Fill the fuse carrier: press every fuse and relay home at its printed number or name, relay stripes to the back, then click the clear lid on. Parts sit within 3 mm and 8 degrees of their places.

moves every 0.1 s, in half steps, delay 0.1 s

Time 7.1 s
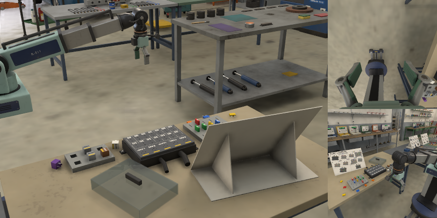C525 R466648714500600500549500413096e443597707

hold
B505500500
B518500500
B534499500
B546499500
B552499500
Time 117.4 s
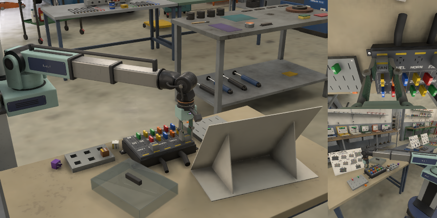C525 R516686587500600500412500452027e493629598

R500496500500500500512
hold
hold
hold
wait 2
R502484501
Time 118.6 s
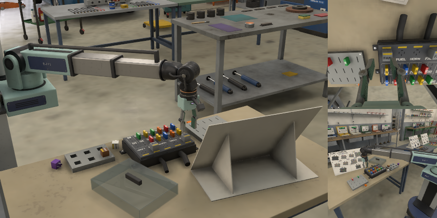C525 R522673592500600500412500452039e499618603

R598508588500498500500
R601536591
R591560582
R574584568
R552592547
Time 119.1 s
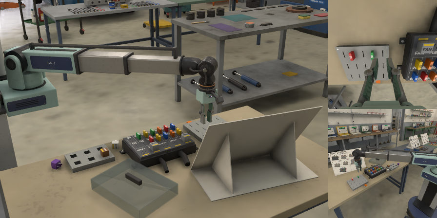C525 R541681610500600500412500452021e517625618

R528586526
R512562510
R502534504
hold
hold
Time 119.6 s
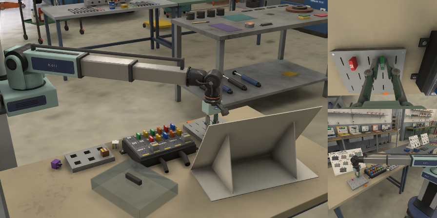C525 R545693613500600500412500452021e521636621

R500502500
hold
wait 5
R501502498500500500479
hold
hold
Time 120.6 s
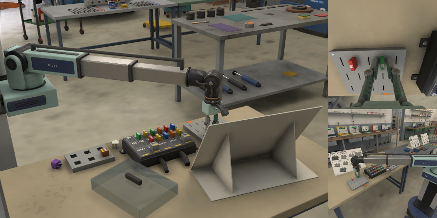C525 R545693613500600500412500452020e521636620

R500500500
hold
hold
R497484500
R496456499
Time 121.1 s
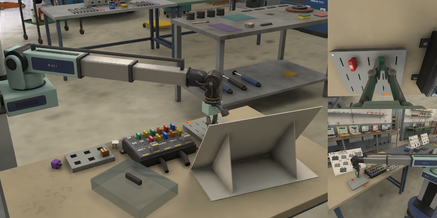C525 R545693613500600500412500452008e521636620

R481428492
R454414480
R423420467
R398438453
R382460448
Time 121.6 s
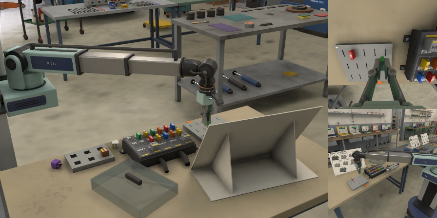C525 R537679609501600500412500452008e515624618

R376474445
R373480443
R373482443
R372484441
R372484444
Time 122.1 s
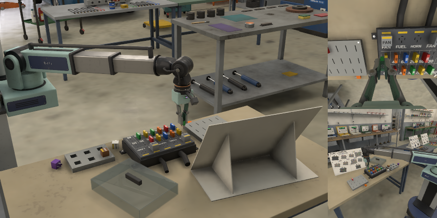C525 R511673597501600500412501452008e490619609

R372486444499502502500
R372488444
R376502445
R386524449
R409544460
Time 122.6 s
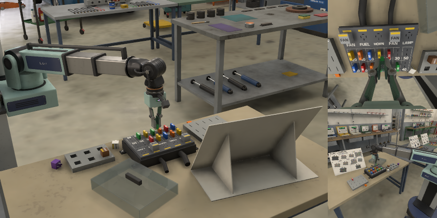C525 R484672586500600500412500452008e465617600

R443556475
R472548487
hold
R497512497
hold
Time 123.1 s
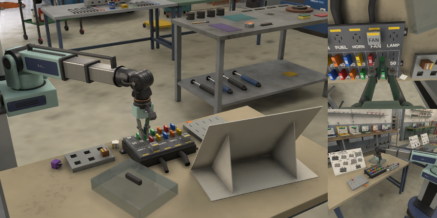C525 R474681581500600500412500452008e454625596

hold
hold
R500510500
R500520500
R500528500
R500530500
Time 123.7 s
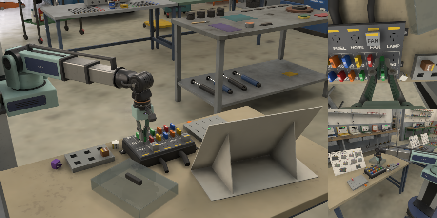C525 R474683581500600500412500452008e454626596

R500528500
R500530500
hold
hold
R500506500
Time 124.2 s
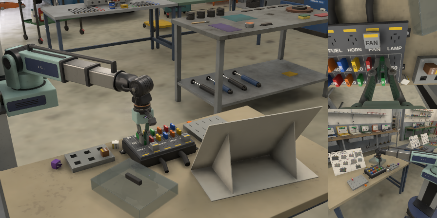C525 R474686581500600500412500452008e454630596

R500498500
R500496500
hold
hold
R500496500500500500512
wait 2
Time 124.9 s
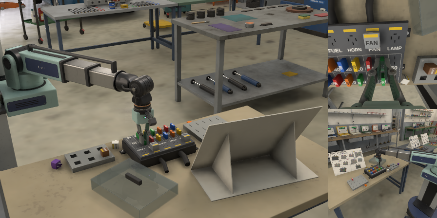C525 R474686581500600500412500452008e454629596

hold
R500496500
R497476500
R491452498
R471430494
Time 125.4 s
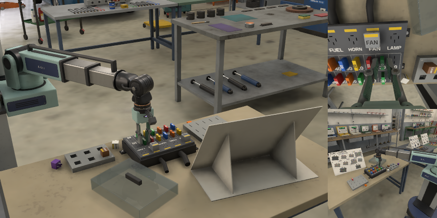C525 R474684581500600500412500452020e454628595

R447426489500500500520
R418444483
R396472480
R384500476
R382522476
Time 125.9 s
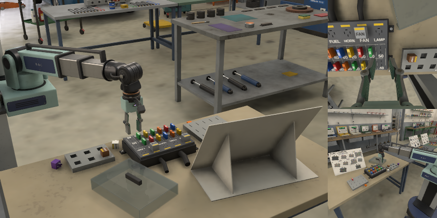C525 R460672578500600500412500452040e438618593

R386540477
R395556479
R418574483
R442588488
R470582493
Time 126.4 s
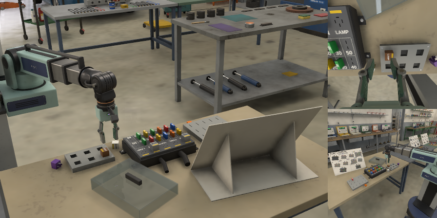C525 R440681574500600500412500452040e422625591

R487566497
R496538499
R500518500500502500500
hold
hold
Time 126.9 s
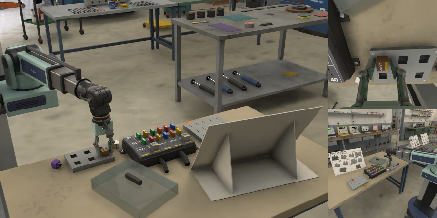C525 R436693573500600500412500453040e418635591

hold
R500500500500500500460
hold
hold
hold
hold
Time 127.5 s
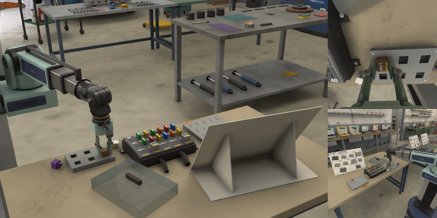C525 R436693573500600500412500453027e418635591

hold
R500496500500498500500
R503476500500494500500
R507452498500484500500
R525438495500464500500
R547440490500442500500
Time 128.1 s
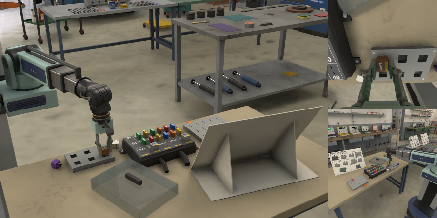C525 R436689573500600500414500448027e419630591

R564454486500426500500
R571468484500418500500
R570480486500416500500
R570486486500416500500
R567490486500416500500
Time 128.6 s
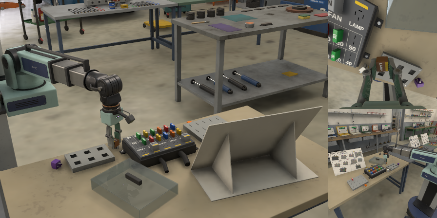C525 R449680570500600500453500412027e432624587

R567490486500416500500
R567490486500416500500
R570490486501416498500
R575494485501418498500
R577498484500422500500
